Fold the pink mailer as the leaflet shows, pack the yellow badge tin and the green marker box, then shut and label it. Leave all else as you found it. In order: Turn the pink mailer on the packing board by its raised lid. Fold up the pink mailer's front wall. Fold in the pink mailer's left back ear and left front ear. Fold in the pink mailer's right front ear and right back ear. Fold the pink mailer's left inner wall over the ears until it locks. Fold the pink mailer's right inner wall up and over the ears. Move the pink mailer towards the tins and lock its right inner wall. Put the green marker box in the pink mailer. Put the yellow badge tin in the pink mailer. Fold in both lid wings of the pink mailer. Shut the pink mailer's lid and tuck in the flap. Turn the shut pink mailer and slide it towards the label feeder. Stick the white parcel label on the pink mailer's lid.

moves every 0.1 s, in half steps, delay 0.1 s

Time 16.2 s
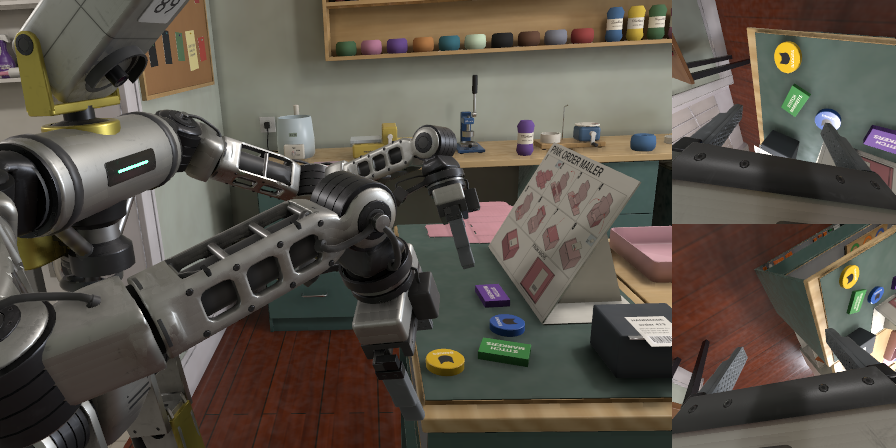C518 R517588384530591527522466591110e439554335 L549593468519588456522540589110e484571531

B500500502
B501500506
B501500513
L500500500 B502500520
R500500502 B502500526
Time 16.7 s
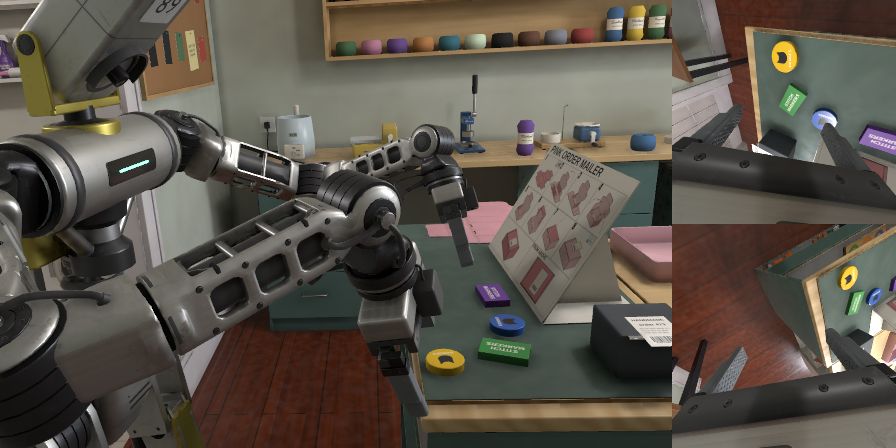C518 R519588387530591528520466592110e441554336 L549593471520588456520540589110e482571533

L500500502 B503500532
B503500539
R502500502 B504500545
B504500549
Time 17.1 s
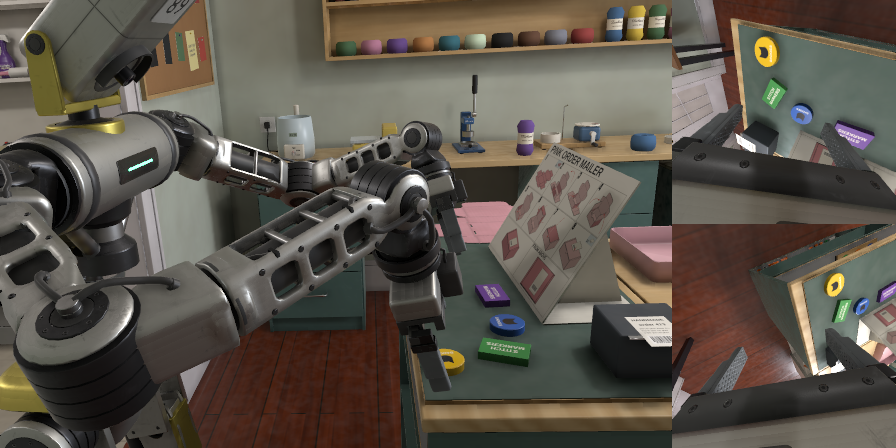C518 R526588399527591531511466593110e454554341 L547593486524588458511540591110e475571540

L500500502 B505500554
B505501559
B505501564
R500500502 B506500568
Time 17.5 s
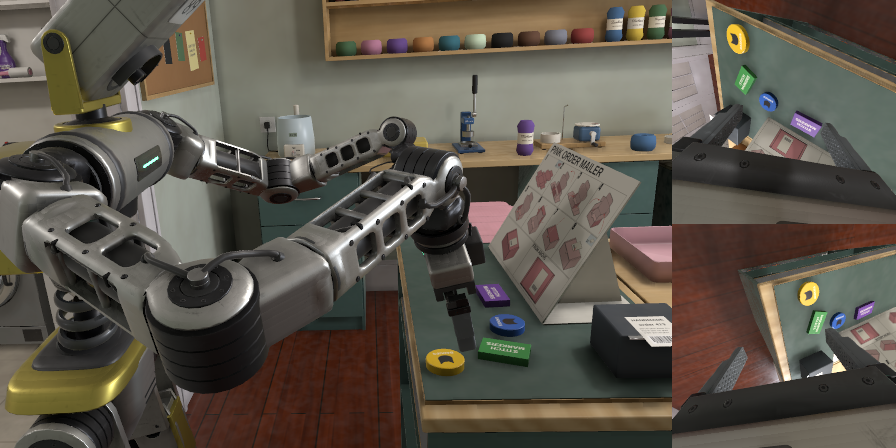C518 R535588421522591535495466594110e474554352 L542593510530588463496540591110e461571552

L498500500500498500500 B506500572
B506500575
B507501577
L499500502 B507501579
